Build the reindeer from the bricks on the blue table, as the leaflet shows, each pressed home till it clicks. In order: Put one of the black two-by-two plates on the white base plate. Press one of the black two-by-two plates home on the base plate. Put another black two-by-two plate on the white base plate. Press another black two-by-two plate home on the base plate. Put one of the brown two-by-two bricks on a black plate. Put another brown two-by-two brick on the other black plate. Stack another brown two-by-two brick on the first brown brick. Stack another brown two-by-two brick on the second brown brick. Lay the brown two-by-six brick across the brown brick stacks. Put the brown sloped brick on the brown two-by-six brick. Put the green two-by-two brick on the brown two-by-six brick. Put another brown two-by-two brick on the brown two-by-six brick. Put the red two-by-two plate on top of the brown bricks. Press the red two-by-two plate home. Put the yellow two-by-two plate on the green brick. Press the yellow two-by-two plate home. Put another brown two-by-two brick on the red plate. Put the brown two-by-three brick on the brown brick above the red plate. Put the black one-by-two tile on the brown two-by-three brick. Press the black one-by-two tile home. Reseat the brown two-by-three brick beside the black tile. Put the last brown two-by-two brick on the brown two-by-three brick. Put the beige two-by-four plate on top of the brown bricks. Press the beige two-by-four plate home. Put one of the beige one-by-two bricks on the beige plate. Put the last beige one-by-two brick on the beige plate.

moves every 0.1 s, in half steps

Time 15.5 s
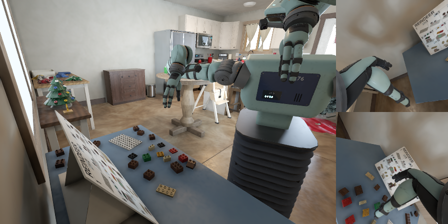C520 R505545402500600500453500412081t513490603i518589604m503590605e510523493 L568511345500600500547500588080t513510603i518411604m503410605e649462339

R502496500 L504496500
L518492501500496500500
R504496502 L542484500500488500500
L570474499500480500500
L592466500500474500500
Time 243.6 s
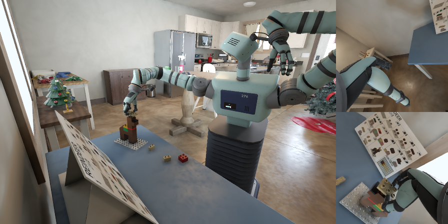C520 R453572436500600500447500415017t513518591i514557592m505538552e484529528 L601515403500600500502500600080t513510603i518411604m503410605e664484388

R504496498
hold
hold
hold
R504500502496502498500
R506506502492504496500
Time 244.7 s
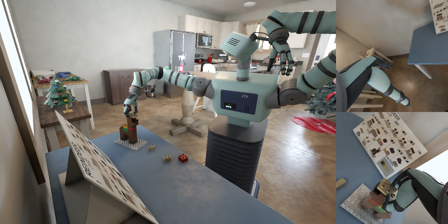C520 R453574435502600496445498417017t513518591i514557592m505538552e484529529 L601515403500600500502500600080t513510603i518411604m503410605e664484388

R502500502
hold
hold
hold
R502492500
R502486500
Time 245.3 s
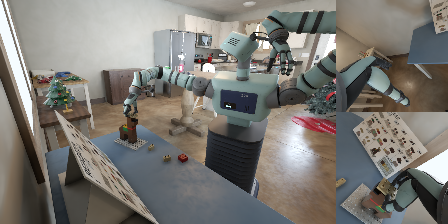C520 R453574435502600496445498417017t513518591i514557592m505538552e484529528 L602515403500600500502500600080t513510603i518411604m503410605e664484388

R502486502
hold
hold
hold
R502500500
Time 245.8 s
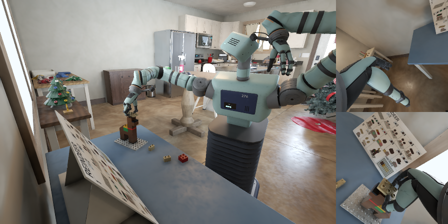C520 R453573436502600496445498417017t513518591i514557592m505538552e485529529 L601515403500600500502500600080t513510603i518411604m503410605e664484388

R500504500498500500500
R502504500
R502504502
R502502502
R502502500
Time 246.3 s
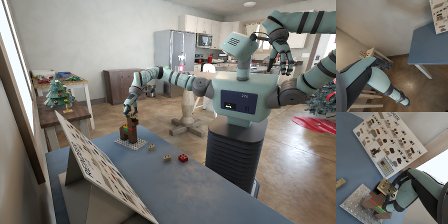C520 R453575436502600495445497417017t513518591i514557592m505538552e485529529 L602515403500600500502500600080t513510603i518411604m503410605e664484388

hold
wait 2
Rt500506498i501491497
Rt500501500i500499500
Rt500499500i500501500
R502500500t500498500i500502500
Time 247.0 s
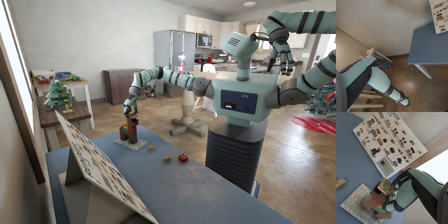C520 R453575435502600496445497417018t513518591i514558593m505538552e484529529 L602515403500600500502500600080t513510603i518411604m503410605e664484388

Rt500497500i500502500
Rt500497500i500503500
Rt499495499i499506499m500499504
Rt500498499i499504499m500498506
Rt501501499m500498506
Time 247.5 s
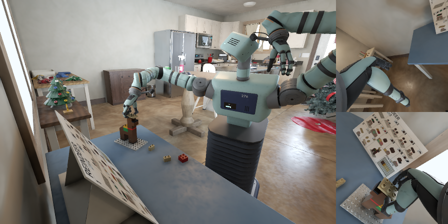C520 R453575435502600496445497417025t512512591i513564592m505537556e485529529 L601515403500600500502500600080t513510603i518411604m503410605e664484388

Rt501502500m500500505
R502492502m500501504
R502484502m500501503
R502480500502498500500i500499500
R502482500508496502500t501503500i501495499
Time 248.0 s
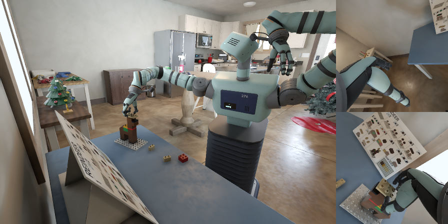C520 R453573436502600496445498416023t513514591i513564592m505537562e485529529 L601515403500600500502500600080t513510603i518411604m503410605e664484388

R502488502508496502500t500501500i500498500
R504494500504498502500t500503499i500497499
R504496500t500508498i501493498m500500498
Rt500499500i500499500m500500501
Rt501503500i501496500m500500499
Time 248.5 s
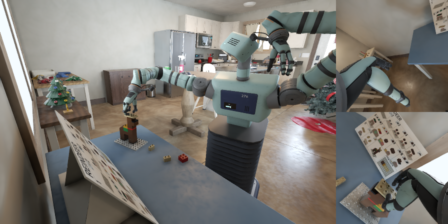C520 R453572436500600500447500415015t513520589i514557590m505537561e484530528 L601515403500600500502500600080t513510603i518411604m503410605e664484388

Rt501499501i500499501m500500501
Rt501506501i500496501
Rt500503501i500496501
Rt500504500
Rt500503500
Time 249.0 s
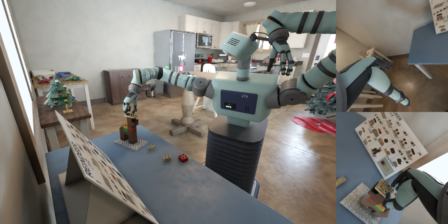C520 R453572436500600500447500415009t514523591i515553592m505537562e484530528 L601515403500600500502500600080t513510603i518411604m503410605e664484388

Rt500503500
hold
Rt500503497i501494497m500500499
Rt500500499i500499500m500500501
R502498500t500501499i500497499m499500500
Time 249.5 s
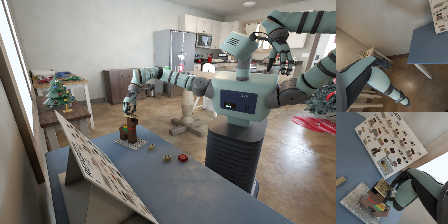C520 R453572436500600500447500415004t514527589i515550591m505536562e484530528 L601515403500600500502500600080t513510603i518411604m503410605e664484388

R502504500t500500501i499502501m500500501
R502510502
R504518502
R502524502t500499501i499502502
R502526502i499503502
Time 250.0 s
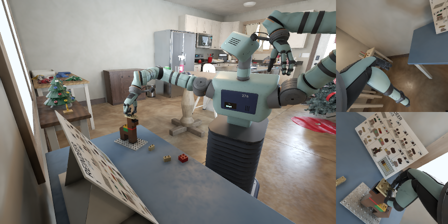C520 R453574436500600499447499415003t514528589i515550589m505536563e484530528 L602515403500600500502500600080t513510603i518411604m503410605e664484388

R500524500i499503503
R500524500t501498503i499503504
R500516500t500500502i499502503
R500500500t501503500i500499501m500500498
R500484500t501502500i500500501
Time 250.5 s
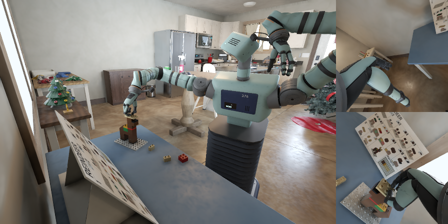C520 R453574435501600500447500415001t515529589i515550589m505537562e484531527 L601515403500600500502500600080t513510603i518411604m503410605e664484387

R502464502t500498501i499502502m500500499
R504458504t500494502i499506502m500500501
Rt499493502
hold
Ri500502500
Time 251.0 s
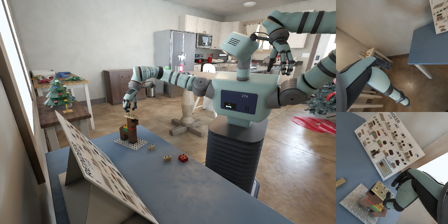C520 R453568436500600500447500415010t514523591i515556591m505537562e484529527 L602515403500600500502500600080t513510603i518411604m503410605e664484388

Rt500499500
R502496500
R504492500
R504476500
R502462502
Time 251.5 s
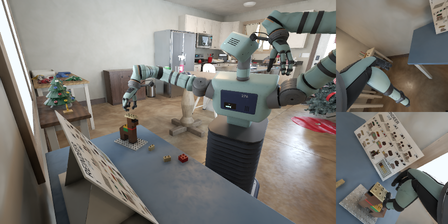C520 R453566436500600500447500415011t514523590i515556591m505537562e484529527 L601515403500600500502500600080t513510603i518411604m503410605e664484388

R502472502
hold
R502496500
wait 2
Rt500497503i499503505
Rt501489511i498513512
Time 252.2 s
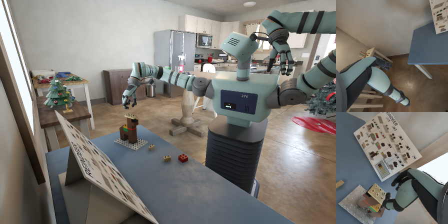C520 R453563436500600500447500415012t514522591i514557593m505537562e484529527 L601515403500600500502500600080t513510603i518411604m503410605e664484388

Rt501480514i498525513
Rt500476510i499525507
Rt499478503i501518500
Rt498487499i501508498
Rt498493498
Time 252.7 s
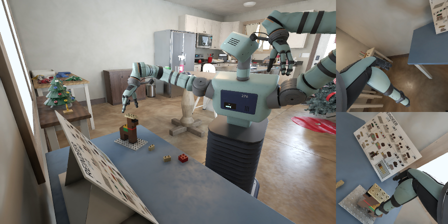C520 R453564436500600500447500415057t514493604i513588604m505537562e484529527 L601515403500600500502500600080t513510603i518411604m503410605e664484388

hold
hold
hold
R527496487t500510501i500494500
R551496472t500516502i500489501
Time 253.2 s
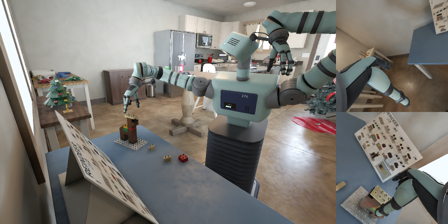C520 R456563434500600500447500415052t513495604i513583605m505537562e483529526 L601515403500600500502500600080t513510603i518411604m503410605e664484388

R574500459500502500500t500516501i500488500
R586506452t500513500i500489500e482518457
R584532454t500501500i500499500
R572562463500500500500t500508500i500492500m500500499
R549586474500502500500t500502500i500498500m500500501
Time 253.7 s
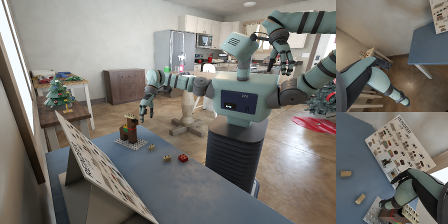C520 R475571423500600500446500416034t513508605i513572606m505537562e479535517 L602515403500600500502500600080t513510603i518411604m503410605e664484388

R531598485t500503500i500496500
R520604493t500503500i500496500m500500501
R512602497t501513498i501486498m500500498
R508584498500502500500t500502500i500497500m500500499
R504562500t500497500i500503500
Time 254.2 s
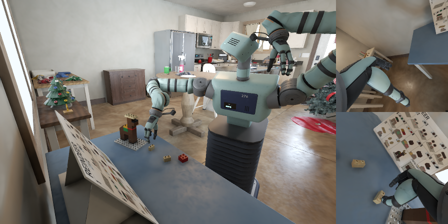C520 R480600420500600500444501417020t513517604i513561605m505537561e477547513 L601515403500600500502500600080t513510603i518411604m503410605e664484388

R502532500m500500501
R502508502
Rt500499500
hold
R502496500
hold
R500498502
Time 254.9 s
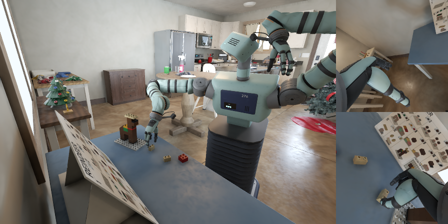C520 R480603420500600500444500417027t513512604i513566605m505537562e477550513 L601515403500600500502500600080t513510603i518411604m503410605e664484388

R498502506
R498510508
R500522504
R500526502t500501500i499499500
R502522500
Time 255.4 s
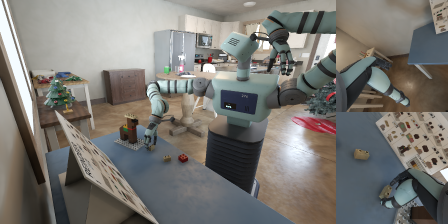C520 R479608421500600500444500417027t513512604i513566605m505537562e477552513 L602515403500600500502500600080t513510603i518411604m503410605e664484388

R502514500i500499500
hold
R502498502
Rt500503500i500497500
Rt500505500i500495500
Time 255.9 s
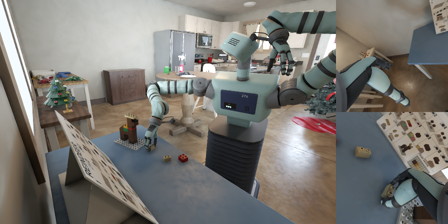C520 R479610421500600500444500417025t513513605i513565605m505537562e478553513 L602515403500600500502500600080t513510603i518411604m503410605e664484388

Rt500505500i500495500
Rt500504500i500495500
Rt500504500i500495500
Rt500499500i500499500
Rt500504499i500496499
Rt501508498i501492498m500500498
Rt501512498i501490498m500500497
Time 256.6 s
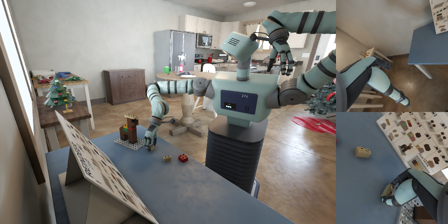C520 R479610421500600500444500417017t513518604i513559605m506537562e478553513 L601515403500600500502500600080t513510603i518411604m503410605e664484388

hold
Ri501489498m500500497
hold
Rm500500497
R502492500
R502474500
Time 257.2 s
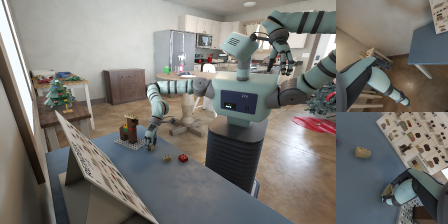C520 R479609421500600500444501417016t513519605i512558605m506537556e478553513 L601515403500600500502500600080t513510603i518411604m503410605e664484388

R502452502m500500497
R500430502500498500500
R498412504
R496404506498498500500
R490402508t500511497m500501499
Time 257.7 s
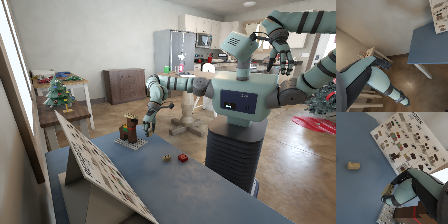C520 R478588422500600499445499416016t513519605i512558605m506537554e478543516 L602515403500600500502500600080t513510603i518411604m503410605e664484388

R482402511500498500500
R473406517
R463414524
R449424532500498500500
R434444539
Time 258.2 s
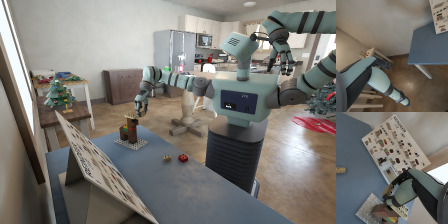C520 R467566428500600499447500415016t513519604i512558606m506538553e481532522 L602515403500600500502500600080t513510603i518411604m503410605e664484388

R426466545498498502500
R422482547
R426494545
R449512532
R473526519
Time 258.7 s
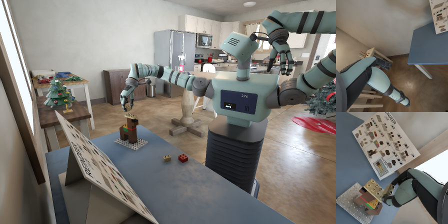C520 R449565439500600498448499415016t513519604i512558606m506538553e485528529 L601515403500600500502500600080t513510603i518411604m503410605e664484388

R490520508
hold
hold
hold
hold
R506500500500500502500
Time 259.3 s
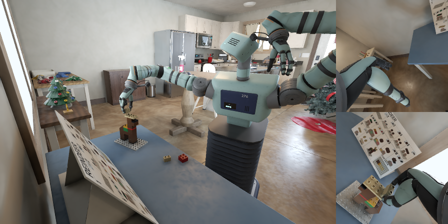C520 R448567439500600499447499415016t513519604i512558606m506538553e485528529 L601515403500600500502500600080t513510603i518411604m503410605e664484388

R508502498500500504500
R506502498500500504500
R504502500
R502502500
R502500500
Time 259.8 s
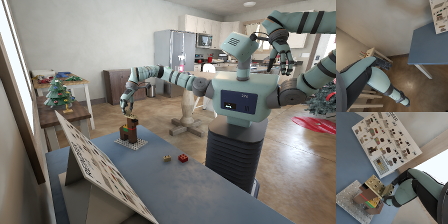C520 R448569439497600499448498415016t513519604i512558606m506538553e485528529 L601515403500600500502500600080t513510603i518411604m503410605e664484388

R502500500
hold
R504498502
hold
hold
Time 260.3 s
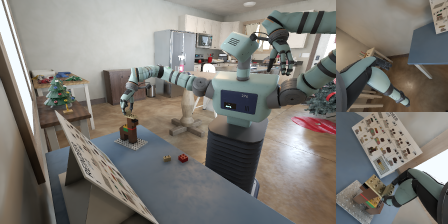C520 R448569439497600499448497415016t513519604i512558606m506538553e485528530 L601515403500600500502500600080t513510603i518411604m503410605e664484388

hold
R502500500
hold
hold
hold
R502502502498500498500t501514497i503485495
